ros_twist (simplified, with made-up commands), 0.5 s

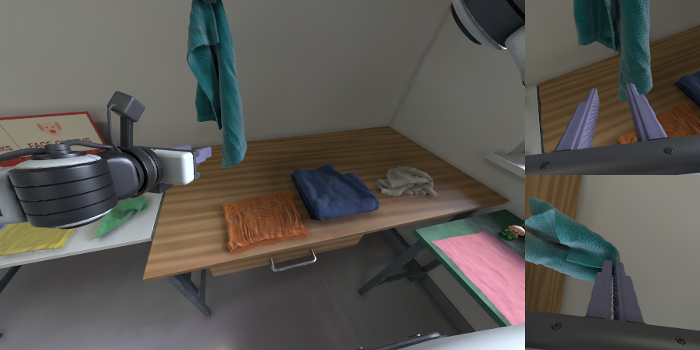R 647 -16 1407, 81 11 -58, 57 7 82, 4. L 526 64 1130, 85 -30 -44, -34 -94 0, 40. Base. Head -12 42. Camera 152 -17 1368, 73 -15 -67, -21 -98 0

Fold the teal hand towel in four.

right_twist: {linear: {x: 0.000, y: 0.000, z: 0.000}, angular: {x: 0.00, y: 0.00, z: 0.00}}
right_gripper: {position: 0.001}
left_twist: {linear: {x: 0.000, y: 0.000, z: 0.000}, angular: {x: 0.00, y: 0.00, z: 0.00}}
left_gripper: {position: 0.040}
cmd_vel: {linear: {x: 0.000, y: 0.000}, angular: {z: 0.000}}
head: {pan: 0.00, tilt: 0.00}
